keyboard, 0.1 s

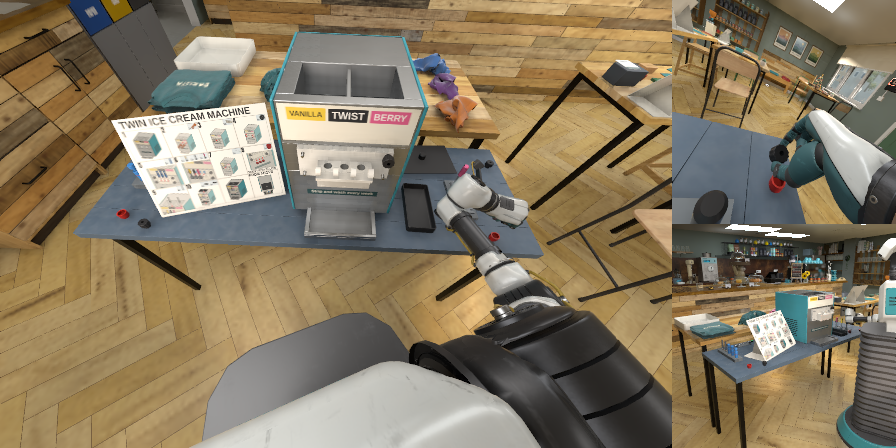R 547 558 396, 49 87 8, 84 -44 -33, 14, tips 15 26 124, 15 65 125, 6 45 62, -10 43 56, -22 42 51. Base. Head -20 52. Camera 1364, 2 84 55, 100 -3 0

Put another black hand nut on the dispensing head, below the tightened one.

> a18 r6 w1 i1 q5 l4 x14
